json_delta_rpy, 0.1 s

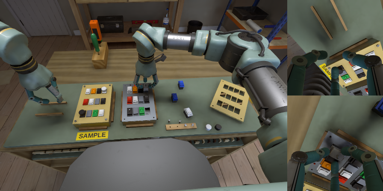R 542 -43 94, 5 0 -100, -100 0 -5, 30, tips 0 -22 145, 20 11 147, -21 11 146. L 446 325 148, 0 0 -100, 100 -1 0, 37, tips 0 27 146, 23 -14 147, -23 -13 147. Base. Head -4 52. Camera 101 -3 577, 61 -4 -79, -7 -100 0

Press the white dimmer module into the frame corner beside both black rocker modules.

{"right": {"position": {"x": -0.1, "y": 0.1, "z": 2.9}, "rotation": {"roll": 0.0, "pitch": 0.8, "yaw": 0.0}, "grip": 0.17, "thumb": {"thumb_x": 0.0, "thumb_y": 2.8, "thumb_z": 0.6}, "index": {"index_x": -2.4, "index_y": -1.4, "index_z": 0.0}, "middle": {"middle_x": 2.4, "middle_y": -0.9, "middle_z": 1.0}}}
